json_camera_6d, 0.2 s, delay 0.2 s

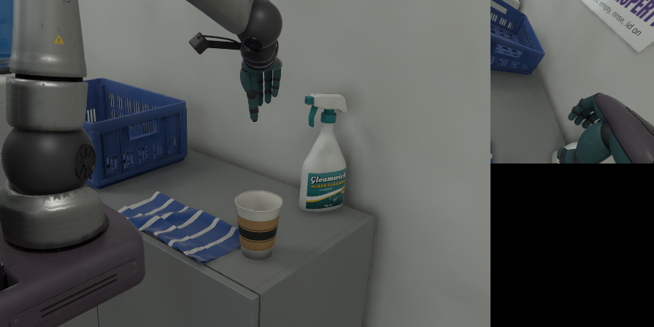R 18 -113 1047, 5 83 56, 1 -56 83, 47, tips 15 15 125, 21 78 125, 4 77 125, -13 78 122, -27 80 109. Camera 544, 2 -93 -37
{"arm": {"position": [0.018, -0.113, 1.047], "rotation": [-0.999, 0.035, 0.040, 0.013, -0.559, 0.829], "gripper": 0.047, "thumb": [0.015, 0.015, 0.125], "index": [0.021, 0.078, 0.125], "middle": [0.004, 0.077, 0.125], "ring": [-0.013, 0.078, 0.122], "little": [-0.027, 0.080, 0.109]}}

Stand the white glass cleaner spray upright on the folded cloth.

{"arm": {"position": [0.093, -0.177, 1.061], "rotation": [-0.961, 0.114, -0.252, -0.275, -0.466, 0.841], "gripper": 0.047, "thumb": [0.015, 0.016, 0.125], "index": [0.021, 0.077, 0.126], "middle": [0.004, 0.077, 0.126], "ring": [-0.013, 0.078, 0.122], "little": [-0.027, 0.080, 0.109]}}
